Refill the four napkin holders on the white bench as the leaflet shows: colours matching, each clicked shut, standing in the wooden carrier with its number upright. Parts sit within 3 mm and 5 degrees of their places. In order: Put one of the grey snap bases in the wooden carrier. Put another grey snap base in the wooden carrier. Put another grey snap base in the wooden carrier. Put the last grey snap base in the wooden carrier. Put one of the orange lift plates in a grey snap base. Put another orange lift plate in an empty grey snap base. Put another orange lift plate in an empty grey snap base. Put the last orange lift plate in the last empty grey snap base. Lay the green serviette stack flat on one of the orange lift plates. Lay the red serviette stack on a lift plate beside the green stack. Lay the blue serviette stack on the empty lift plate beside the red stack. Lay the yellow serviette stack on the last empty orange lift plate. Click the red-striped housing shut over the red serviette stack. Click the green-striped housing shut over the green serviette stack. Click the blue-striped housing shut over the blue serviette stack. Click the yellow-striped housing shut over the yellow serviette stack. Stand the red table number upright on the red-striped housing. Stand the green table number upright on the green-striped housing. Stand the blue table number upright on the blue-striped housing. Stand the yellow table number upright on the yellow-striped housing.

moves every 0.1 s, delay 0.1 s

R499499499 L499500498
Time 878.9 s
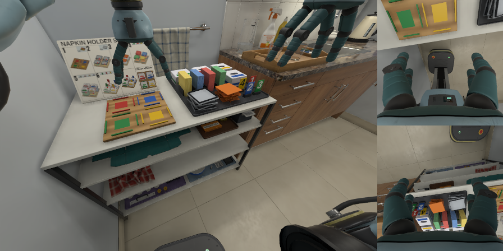C543 R565519330500600500403500477112t519434631i519566631m481566631r481434631e588495264 L469533339500600500597500523111t519566631i519434631m481434631r481566631e448508272 E487543

R499498499 L499498498
R499494498e499495501 L499495498e501496501
R499489498e500489501 L499489498e500490501
R499483498e500483501 L499483498e500483501
R499477498e500478501 L499477498e501480502
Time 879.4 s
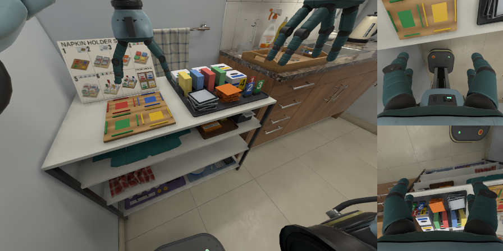C543 R565519330500600500403500477112t519434631i519566631m481566631r481434631e588494264 L469532339500600500597500523111t519566631i519434631m481434631r481566631e448507272 E487543

R499472499e498475502 L499473499e503480503
R499468499e497473502 L500469499e505481505
R499469499e497473502 L499470499e504479504
R499470499e498473502 L499470498e504478503
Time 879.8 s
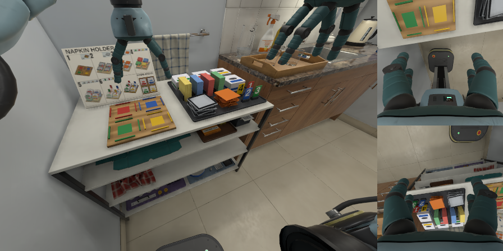C543 R565518330500600500403500477112t519434631i519566631m481566631r481434631e587493265 L469531339500600500597500523111t519566631i519434631m481434631r481566631e449508273 E487543

R500472498e499473501 L499472498e502476502
R500472498e499474501 L499473498e501476502
R499474498e500474501 L499475498e499475500
R499474499e500474501 L499474498e500475501
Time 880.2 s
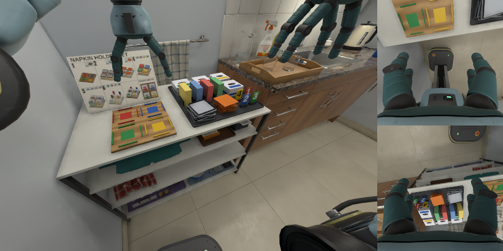C543 R565517330500600500403500477112t519434631i519566631m481566631r481434631e587493265 L469531339500600500597500523111t519566631i519434631m481434631r481566631e449508273 E487543

R499473499e500474501 L499473498e501475501
R499472499e499473501 L499472498e501475501
R499472498e499473501 L499473498e501475501
R499474498e500474501 L499474498e499474500
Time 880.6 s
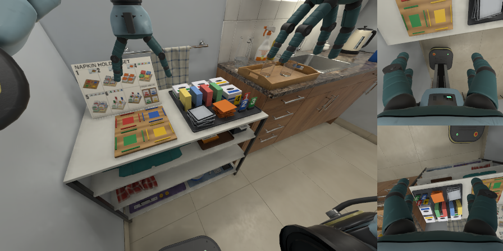C543 R565517330500600500403500477112t519434631i519566631m481566631r481434631e587493265 L469531339500600500597500523111t519566631i519434631m481434631r481566631e449508273 E487543

R499474498e500474501 L499475498e499474500
R499474499e500474501 L499475498e499474500
R499472499e499474502 L499473498e501476501
R499472499e499474502 L499472498e502477502
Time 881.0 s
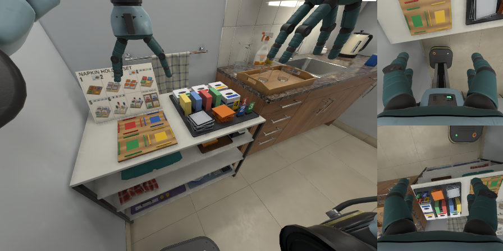C543 R565517330500600500403500477112t519434631i519566631m481566631r481434631e587495264 L469531339500600500597500523111t519566631i519434631m481434631r481566631e449509273 E487543

R499473498e499474501 L499473498e501476502
R499473498e500474501 L499474498e501475501
R499473498e500474501 L499474498e500474500
R499474498e500474501 L499475498e499473500
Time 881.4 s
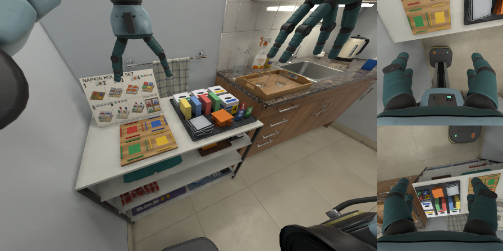C543 R565517330500600500403500477112t519434631i519566631m481566631r481434631e587495264 L469531339500600500597500523111t519566631i519434631m481434631r481566631e449509273 E487543

R499477498e501474500 L499478498e496470498
R499482498e502478500 L499482498e495472497
R499488498e502485500 L499488497e497481498
hold
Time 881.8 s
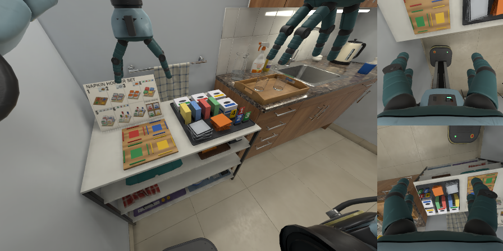C543 R565519330500600500403500477112t519434631i519566631m481566631r481434631e588494264 L469533339500600500597500523111t519566631i519434631m481434631r481566631e448507272 E487543

hold
R499498499
hold
hold
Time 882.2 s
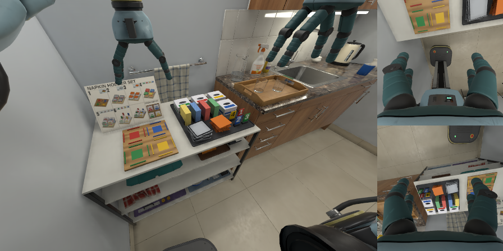C543 R565519330500600500403500477112t519434631i519566631m481566631r481434631e588495264 L469533339500600500597500523111t519566631i519434631m481434631r481566631e448508271 E487543

hold
L499497498501500500500
L498484498506500501500
L498455495515500502500
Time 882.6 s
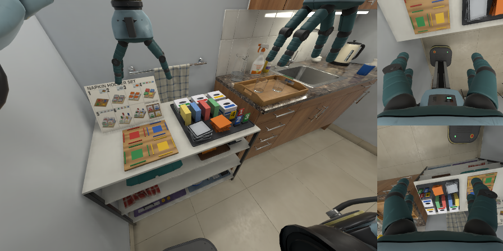C543 R565519330500600500403500477112t519434631i519566631m481566631r481434631e588495264 L469531339500600502597500523111t519566631i519434631m481434631r481566631e448507271 E487543

L498418487527501504500
L499387475538501505500e500463455
L501374461543501505500e499462447
L503382454540501505500e500469448
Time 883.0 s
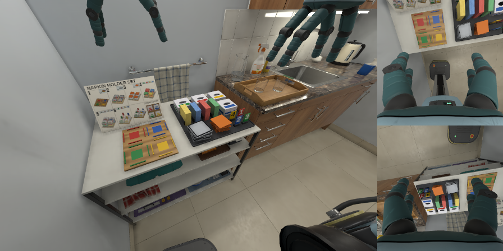C543 R565519330500600500403500477112t519434631i519566631m481566631r481434631e588495264 L469498334495592540598496521111t519566631i519434631m481434631r481566631e448495257 E487543

L503412459531501504500e501479459
L501449475518501502500e501489476
L500479490508500501500
R499500501
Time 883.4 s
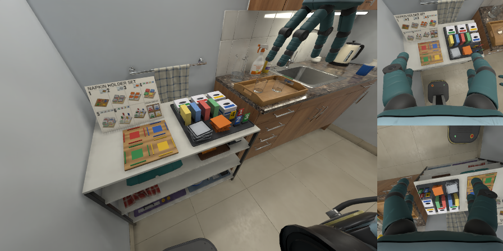C543 R565519331500600500403500477112t519434631i519566631m481566631r481434631e588495265 L470475324493577563598494519111t519566631i519434631m481434631r481566631e448490248 E487543

hold
hold
hold
hold
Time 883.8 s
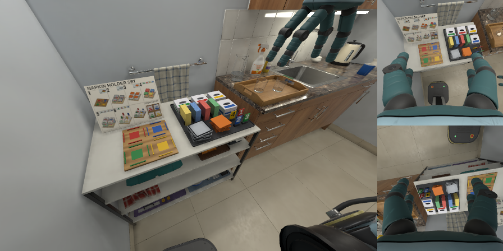C543 R565519330500600500403500477112t519434631i519566631m481566631r481434631e588495264 L470474324492577563598494519111t519566631i519434631m481434631r481566631e448490246 E487543

hold
L498500497
L498500496
hold
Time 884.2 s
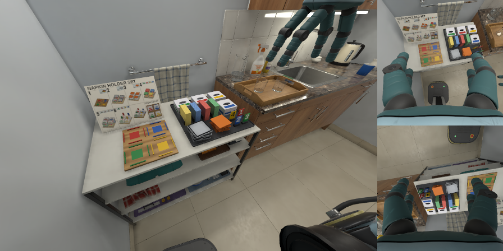C543 R565519331500600500403500477112t519434631i519566631m481566631r481434631e588495264 L470474324492577563598494519111t519566631i519434631m481434631r481566631e448489245 E487543

L498499496
hold
hold
hold
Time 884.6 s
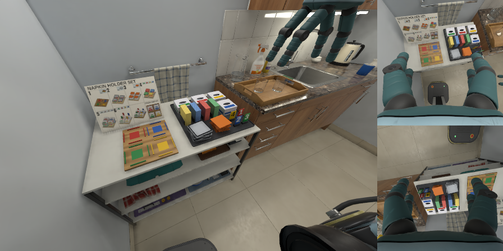C543 R565519331500600500403500477112t519434631i519566631m481566631r481434631e588495265 L469474323492577564598494519111t519566631i519434631m481434631r481566631e448489245 E487543

R499500499
R496504499499498503500
R492511499498495507500e505503501
R486520499497492513500e509505500
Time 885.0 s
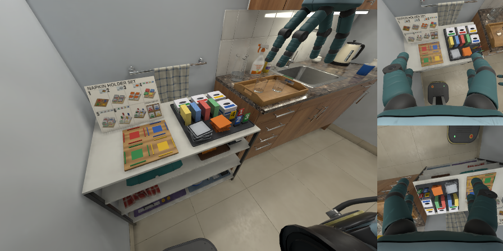C543 R564520331498600499403498476112t519434631i519566631m481566631r481434631e588495265 L469474323492577563598494519111t519566631i519434631m481434631r481566631e448489245 E487543

R480529498496489519500e513508499
R473535496495487527500e517511499
R464539493494486534500e520514500
R456539490494488542500e524518500
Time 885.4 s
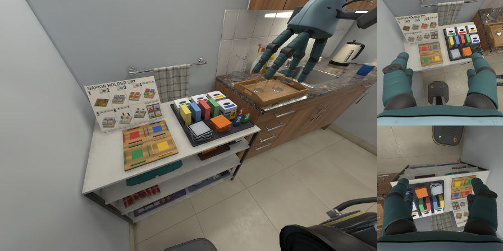C543 R555532330470595490413468462112t519434631i519566631m481566631r481434631e594499264 L469474323492577563598494519111t519566631i519434631m481434631r481566631e448489245 E487543

R449536488493492549500e527522500
R445529488493498555500e529526500
R446523493492508559500e532531500
R456519507491522560500e535537497
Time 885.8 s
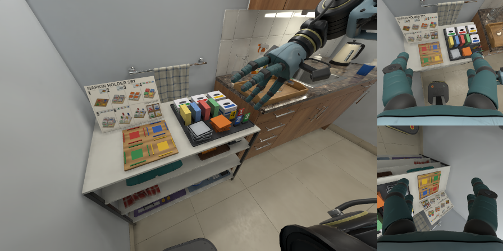C543 R535543326421559482450421463112t519434631i519566631m481566631r481434631e603507264 L469474323492577563598494519111t519566631i519434631m481434631r481566631e448489245 E487543

R478526529490539554500e537544494
R504544549488551540500e536550492
R523571554482557524500
R526600542474555510500
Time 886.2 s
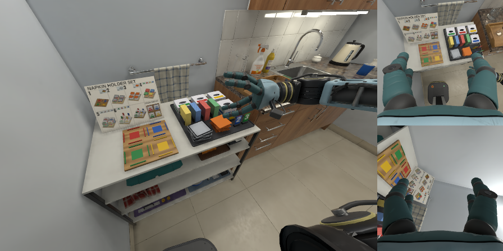C543 R531552339402511518486402486112t519434631i519566631m481566631r481434631e613518263 L469474323492577563598494519111t519566631i519434631m481434631r481566631e447489245 E487543

R519620519466547498500
R511618500465537485500
R512593493471527474500
R520560493479518466500e507527492
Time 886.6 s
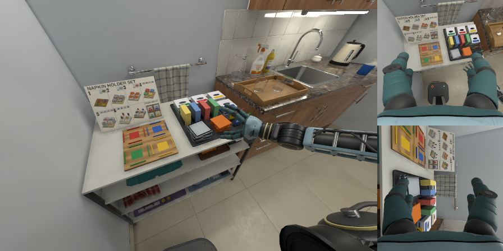C543 R538590348425528560487405529112t519434631i519566631m481566631r481434631e620537262 L469474323492577563598494519111t519566631i519434631m481434631r481566631e447489245 E487543

R528535493484511462500e504519493
R529523486484504462500e503514495
R528516477482499463500e503513497
R525511467480494466500e502513499
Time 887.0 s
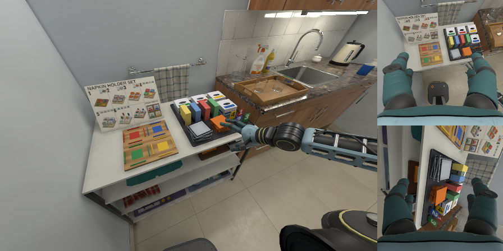C543 R550606344457571556451430552112t519434631i519566631m481566631r481434631e623546259 L469474323492577563598494519111t519566631i519434631m481434631r481566631e447489245 E487543

R523505461479489469500e501513501
R521500457479486472500e501510502
R519496455479484476500e500510504
R518493456480483479500e500509505
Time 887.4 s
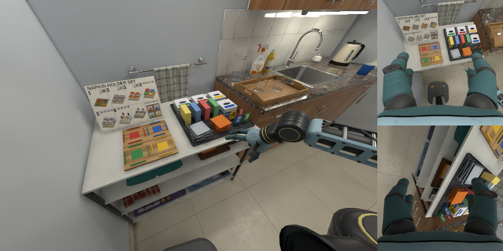C543 R558607329479593531425464555112t519434631i519566631m481566631r481434631e623549258 L469474323492577563598494519111t519566631i519434631m481434631r481566631e448490246 E487543

R516491459481483482500e499508506
R515489464483484484500e500506507
R513489469485486487500e499505507
R511490475488488490500e499504506
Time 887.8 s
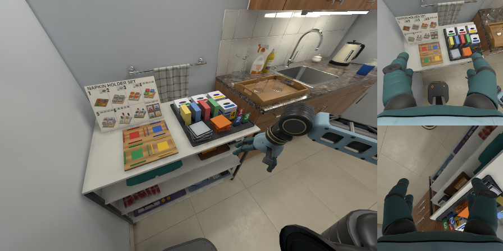C543 R563604317492599511412488545112t519434631i519566631m481566631r481434631e623551259 L469474323492577563598494519111t519566631i519434631m481434631r481566631e448490246 E487543

R508492482491491493500
R505495489494494495500
R502497494
hold
